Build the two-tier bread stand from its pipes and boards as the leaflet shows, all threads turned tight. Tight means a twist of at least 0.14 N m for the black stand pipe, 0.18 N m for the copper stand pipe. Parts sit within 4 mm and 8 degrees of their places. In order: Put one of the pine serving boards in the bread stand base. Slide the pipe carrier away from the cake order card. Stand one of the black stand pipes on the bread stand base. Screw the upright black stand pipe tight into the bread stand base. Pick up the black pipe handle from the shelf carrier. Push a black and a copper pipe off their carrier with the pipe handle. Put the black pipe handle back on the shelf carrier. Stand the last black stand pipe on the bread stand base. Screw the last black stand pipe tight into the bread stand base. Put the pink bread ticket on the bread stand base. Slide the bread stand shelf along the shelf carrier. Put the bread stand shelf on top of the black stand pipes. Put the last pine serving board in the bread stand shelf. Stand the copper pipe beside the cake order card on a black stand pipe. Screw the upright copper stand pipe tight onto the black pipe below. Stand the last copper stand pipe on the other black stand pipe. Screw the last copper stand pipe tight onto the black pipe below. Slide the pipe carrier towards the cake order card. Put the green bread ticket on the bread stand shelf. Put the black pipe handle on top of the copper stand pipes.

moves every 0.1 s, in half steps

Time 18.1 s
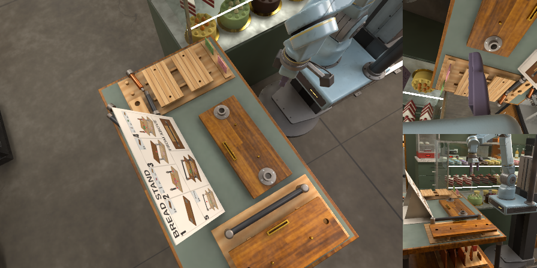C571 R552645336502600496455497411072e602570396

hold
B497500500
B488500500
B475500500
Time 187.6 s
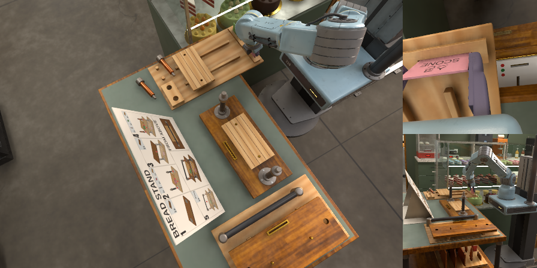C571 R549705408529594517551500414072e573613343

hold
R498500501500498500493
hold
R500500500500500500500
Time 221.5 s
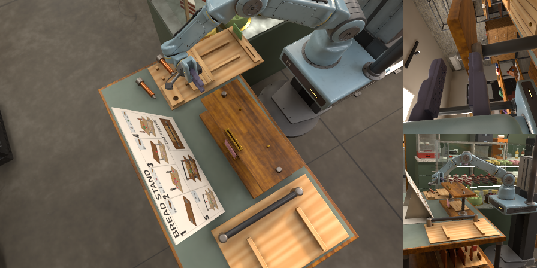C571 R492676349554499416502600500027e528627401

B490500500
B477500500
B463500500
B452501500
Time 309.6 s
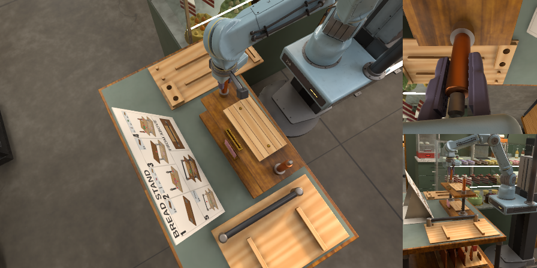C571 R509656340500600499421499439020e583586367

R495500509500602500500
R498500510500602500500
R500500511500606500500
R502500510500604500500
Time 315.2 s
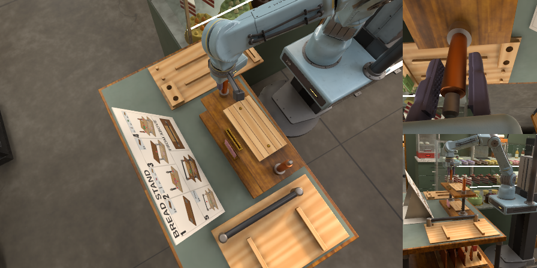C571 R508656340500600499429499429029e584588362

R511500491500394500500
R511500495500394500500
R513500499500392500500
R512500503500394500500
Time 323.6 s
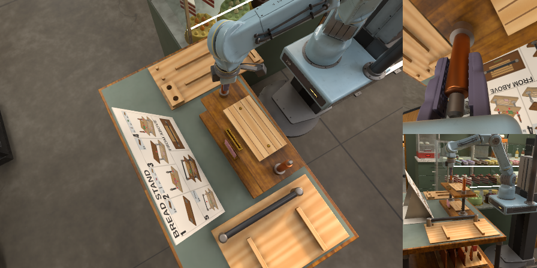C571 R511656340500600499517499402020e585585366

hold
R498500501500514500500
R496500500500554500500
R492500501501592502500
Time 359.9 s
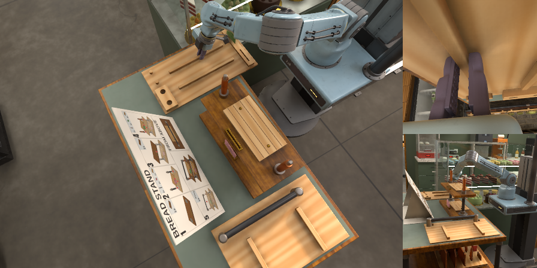C571 R487712410470594483550500413012e545624362

R468500482e497512493
R467500480e497514493
R468500482e497510497
R470500483e497508497
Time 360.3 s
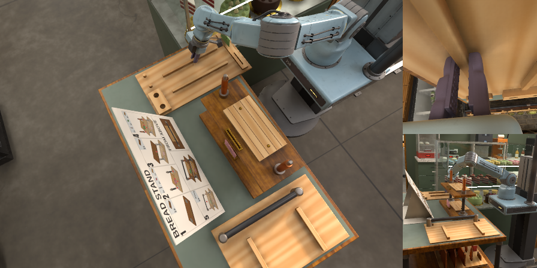C571 R481712406471594483550500413012e544626361

R469500481e495510498
R468500482
R468500482
R468500482
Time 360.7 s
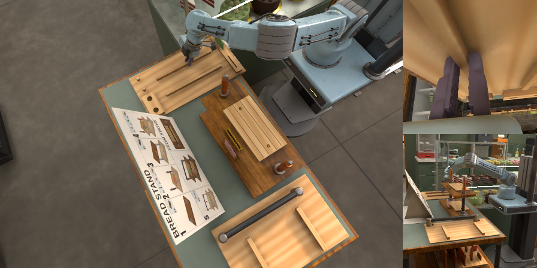C571 R474712401471594483550500413012e543628361

R469500481
R469500481
R470500483
R473500484
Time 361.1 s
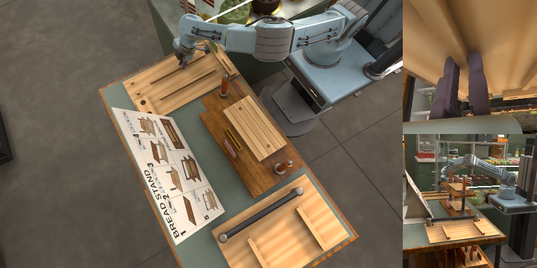C571 R468712397471594483550500413012e542630361

R477500488
R480500489
R485500491
R490500493e498510496
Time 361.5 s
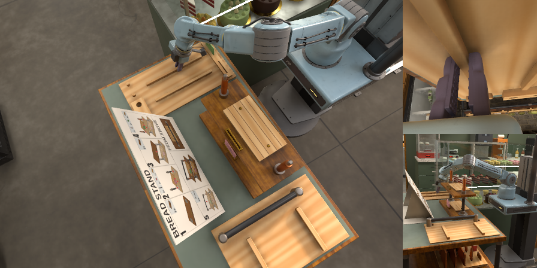C571 R464712395470594482550500413012e541632362

R494500496
hold
hold
hold
R500500500500500500512
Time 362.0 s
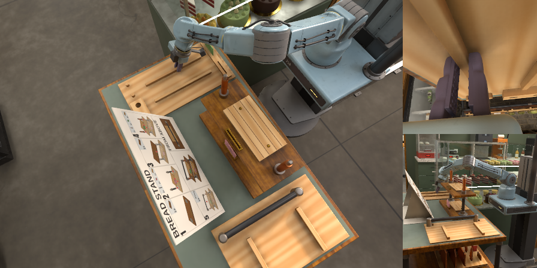C571 R463712395470594482550500413012e541633361

hold
hold
hold
R501498497
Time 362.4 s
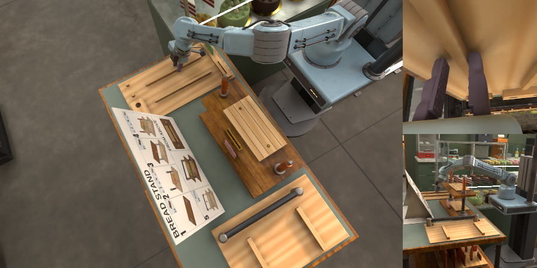C571 R463712395470594482550500413024e541633361

R502496495500502500500
R504486494501502497500
R505468496502502490500
R517460503504502485540
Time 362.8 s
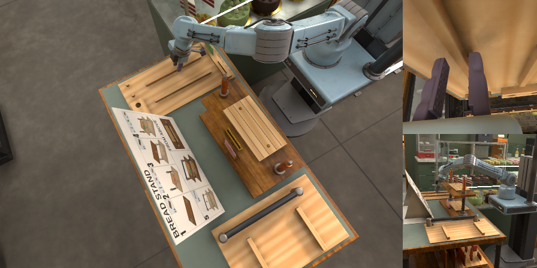C571 R464708394473595483549499413024e542631361

R538464516505502482540
R564474526507502477540
R586482536513502470535e518480487
R595482540519500465500e519488483
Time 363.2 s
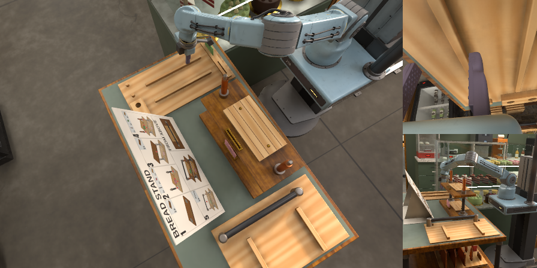C571 R477702399489599490547496412065e545625360

R597476544522496461500e518492481
R590472543523494463500
R569474537520494471500
R546480525516494482500
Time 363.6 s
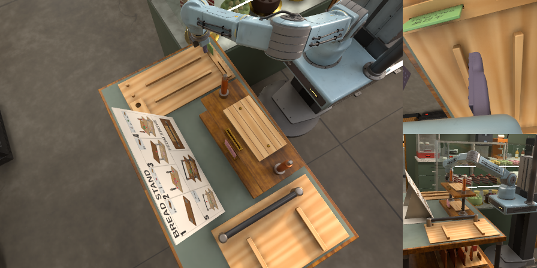C571 R495696408514599506549499413072e549623356

R522490514
hold
R498502501499500498500
hold
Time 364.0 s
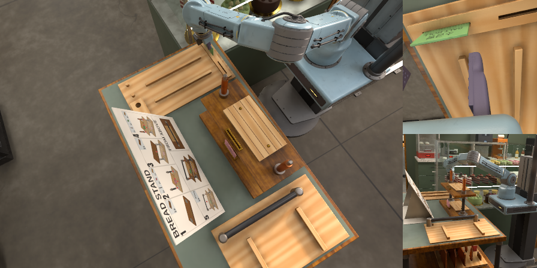C571 R498695410517598510550500414072e550623356

R500500500
R502502499
R500508500
R500520500
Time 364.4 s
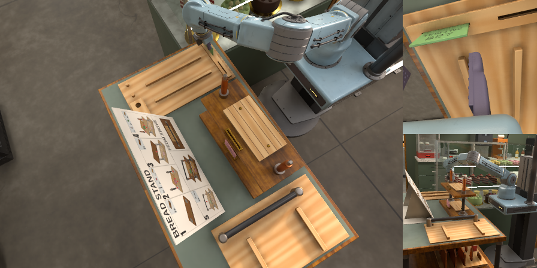C571 R498696410517598509550499414072e549624356

R502532499
R504538498
R504534500
R506524504
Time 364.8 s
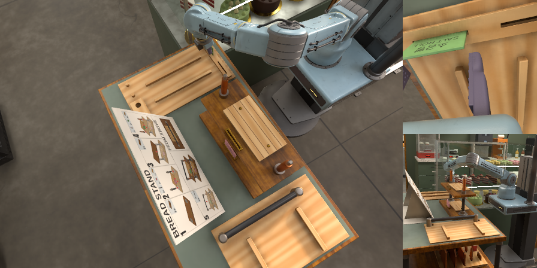C571 R499703410517598509551499414072e548628355

R511512506
R514506507
R515502509
R512502508
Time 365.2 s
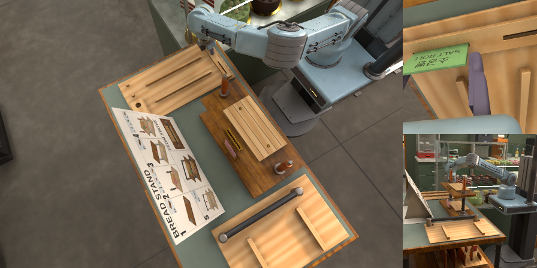C571 R501705412517598509550499414072e548628354

R509500505
hold
hold
hold
R501500502
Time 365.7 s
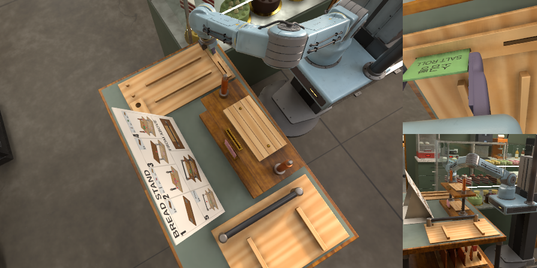C571 R502705412517598509550499414072e548628354

R499500503500500500493
hold
hold
R502500499500500500492
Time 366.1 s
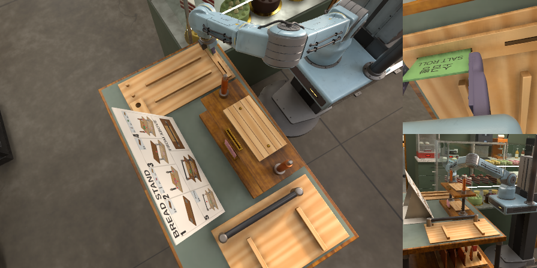C571 R502705413517598509550499414069e548628354

hold
R500500500
R500496500500500500504
R500490500
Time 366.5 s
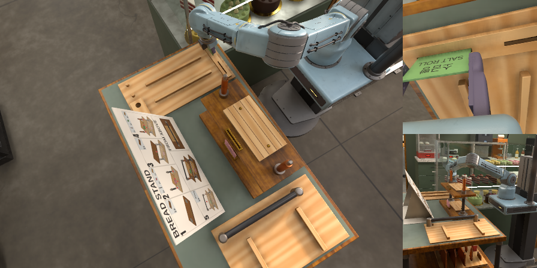C571 R502705413517598509550499414069e548628354

R500484500e504498498
R500480500
R500480500
R500482500
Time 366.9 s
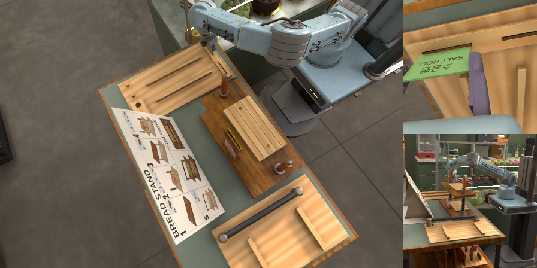C571 R502701413517598509550500414069e549626354

R500488500
R500494500
hold
hold
